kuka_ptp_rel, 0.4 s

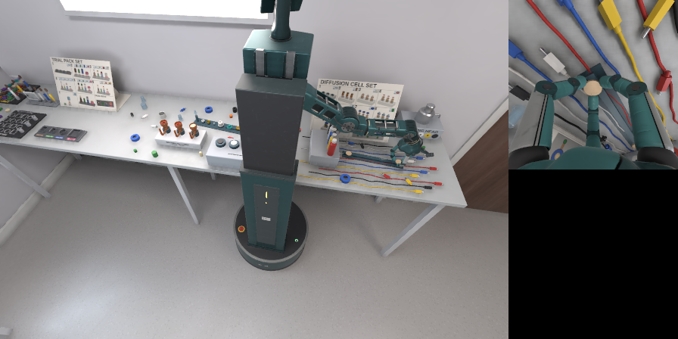R joints 83 52 38 15 -52 156, 174 -613 22, -1 0 -100, -43 90 0, 26, tips 0 -21 152, 17 10 152, -20 11 152. Torso joints 695. Base. Camera -757 -111 986, 60 17 -79, 23 -97 -3

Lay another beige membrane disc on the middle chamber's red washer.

PTP_REL {A1 0.01, A2 -0.01, A3 -0.65, A4 0.14, A5 0.64, A6 -0.23}
GRIP(10.5)
SET_torso({t1 38.1})
